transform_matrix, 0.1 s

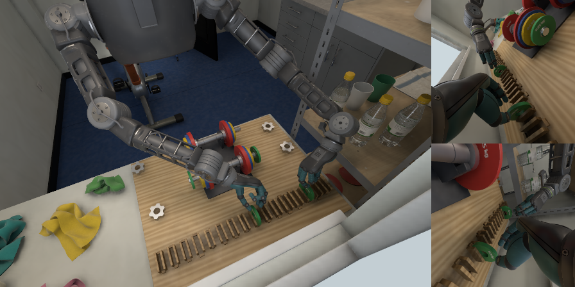R 647 160 108, 64 5 -77, -8 100 0, 22, tips 15 28 124, 23 65 125, 6 66 125, -10 40 66. L 637 383 113, 34 2 -94, -8 100 -1, 21, tips 15 -29 124, 24 -65 125, 6 -65 125, -10 -40 66. Base. Camera 888 -11 788, -62 16 -77, 32 94 -7
right matrix: -0.767 -0.076 0.637 0.647 -0.061 0.997 0.046 0.160 -0.639 -0.003 -0.769 0.108; gripper: 0.022; thumb: 0.015 0.028 0.124; index: 0.023 0.065 0.125; middle: 0.006 0.066 0.125; ring: -0.010 0.040 0.066
left matrix: -0.936 -0.080 0.342 0.637 -0.078 0.997 0.020 0.383 -0.342 -0.008 -0.940 0.113; gripper: 0.021; thumb: 0.015 -0.029 0.124; index: 0.024 -0.065 0.125; middle: 0.006 -0.065 0.125; ring: -0.010 -0.040 0.066
base: 0.000 0.000 0.000

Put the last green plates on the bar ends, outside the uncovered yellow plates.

right matrix: -0.767 -0.076 0.637 0.647 -0.060 0.997 0.046 0.160 -0.639 -0.003 -0.769 0.099
left matrix: -0.936 -0.080 0.342 0.639 -0.078 0.997 0.020 0.382 -0.342 -0.008 -0.940 0.104; thumb: 0.015 -0.028 0.124
